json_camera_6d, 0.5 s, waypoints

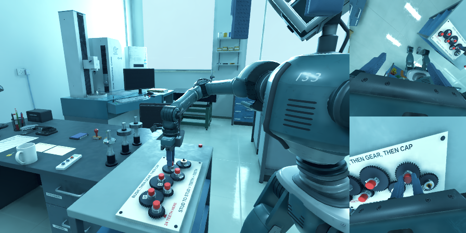R -17 191 801, 0 97 25, 30 -24 92, 21. L 92 -96 184, 0 97 26, -15 -26 96, 110. Base. Camera 445, 0 -97 -26
{"right": {"position": [-0.017, 0.191, 0.801], "rotation": [-0.955, -0.073, 0.288, 0.297, -0.242, 0.924], "gripper": 0.021}, "left": {"position": [0.092, -0.096, 0.184], "rotation": [-0.989, 0.038, -0.142, -0.147, -0.255, 0.956], "gripper": 0.110}, "base": [0.000, 0.000, 0.000]}

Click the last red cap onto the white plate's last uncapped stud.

{"right": {"position": [-0.015, 0.180, 0.802], "rotation": [-0.955, -0.075, 0.288, 0.297, -0.242, 0.923], "gripper": 0.036}, "left": {"position": [0.092, -0.097, 0.184], "rotation": [-0.989, 0.038, -0.142, -0.147, -0.255, 0.956], "gripper": 0.110}, "base": [0.000, 0.000, 0.000]}
